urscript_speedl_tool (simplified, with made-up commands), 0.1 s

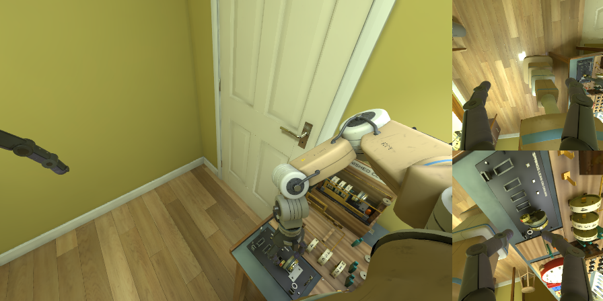R 195 641 225, 13 98 -16, 97 -9 21, 49, tips 0 -33 146, 0 32 146. L -331 209 169, 0 100 0, 87 0 50, 126, tips 0 75 146, 0 -74 147. Base. Head -30 40. Camera 739, 0 65 76, 100 0 0

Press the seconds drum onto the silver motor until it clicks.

right: speedl(in_tool([-0.009, 0.011, 0.022, 0.23, 0.27, 1.69]), a=5)
right: rq_move(152)
right: set_thumb([0.000, 0.000, 0.000])
right: set_index([0.000, 0.000, 0.000])
left: speedl(in_tool([0.000, 0.003, 0.000, 0.00, 0.00, 0.00]), a=5)
left: rq_move(0)
left: set_thumb([0.000, 0.000, 0.000])
left: set_index([0.000, 0.000, 0.000])
set_base([0.000, 0.000, 0.00])
set_head([0.00, 0.00])
